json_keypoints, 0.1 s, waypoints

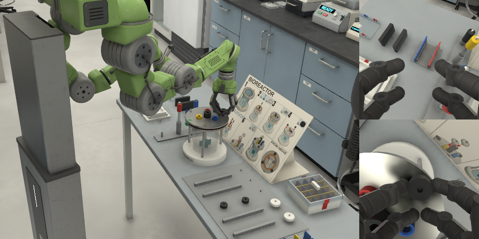R 590 -42 190, -1 0 -100, 61 -80 0, 22, tips 18 -17 146, 18 20 147, -18 9 143, -18 -8 143. L 535 225 247, 64 17 -75, 25 -97 0, 32, tips 18 24 147, 18 -24 147, -18 -25 147, -18 24 147. Base. Camera -481 -1223 1033, 51 71 -49, 82 -57 3
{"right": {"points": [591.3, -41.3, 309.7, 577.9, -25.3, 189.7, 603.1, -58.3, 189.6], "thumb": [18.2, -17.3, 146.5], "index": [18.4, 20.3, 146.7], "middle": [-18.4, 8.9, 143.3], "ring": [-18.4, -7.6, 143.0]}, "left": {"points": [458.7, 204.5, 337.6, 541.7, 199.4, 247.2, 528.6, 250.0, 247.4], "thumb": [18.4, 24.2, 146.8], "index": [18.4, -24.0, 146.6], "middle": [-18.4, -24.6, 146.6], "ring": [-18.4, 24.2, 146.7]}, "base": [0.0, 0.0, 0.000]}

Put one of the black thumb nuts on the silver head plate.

{"right": {"points": [588.6, -29.8, 309.0, 589.1, -16.5, 189.0, 585.9, -42.9, 189.0], "thumb": [18.2, -3.3, 141.5], "index": [17.4, -1.9, 138.6], "middle": [-18.4, -0.3, 139.1], "ring": [-18.4, 1.6, 138.8]}, "left": {"points": [458.0, 205.2, 337.5, 540.9, 199.2, 247.1, 528.1, 249.9, 247.1], "index": [18.4, -24.2, 147.3], "middle": [-18.4, -24.7, 145.6], "ring": [-18.4, 24.1, 146.8]}, "base": [0.2, 0.2, 0.000]}
